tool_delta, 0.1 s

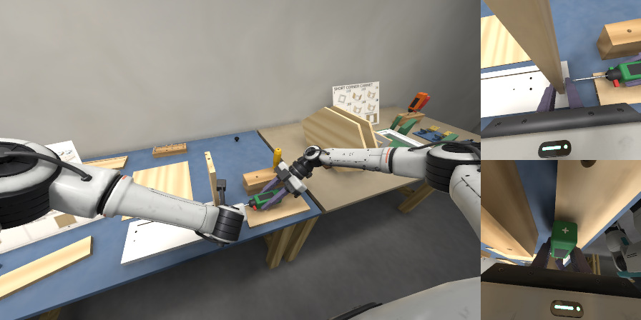R 86 528 382, -67 71 -21, 31 0 -95, 42. L -77 512 320, -19 79 58, 95 0 31, 24. Base. Camera 565, 0 64 77, 100 0 0

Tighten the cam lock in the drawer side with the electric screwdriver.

R500500499500500500490 L500499491500500500500
